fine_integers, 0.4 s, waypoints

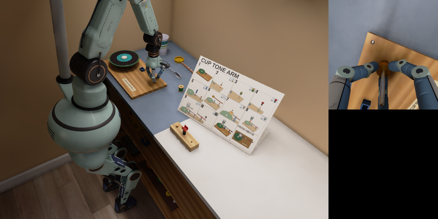R 349 82 873, 4 0 -100, -99 14 -4, 21, tips 0 -18 146, 17 9 145, -16 9 145. Base. Camera -255 -906 1716, 41 60 -69, 84 -54 3
34924,8225,87262,-20398,23492,-465,2110,0,-1797,14618,1674,906,14530,-1623,920,14461,0,0,0

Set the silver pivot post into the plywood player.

34810,8276,86334,-20400,23497,-458,623,0,740,13102,-988,-1089,12430,839,-889,12661,-9,8,0
